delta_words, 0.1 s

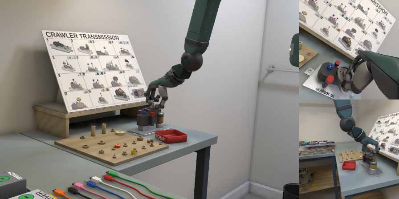R 25 249 1290, -18 98 2, -65 -14 75, 10, tips 17 29 107, 18 65 108, 6 43 74. Base. Camera 336, 1 17 99, 100 -5 0

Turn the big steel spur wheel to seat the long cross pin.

R up 1 tipaway 2 ccw 5 tipright 4 close 1t500499500i500500500m500500500 B500500500
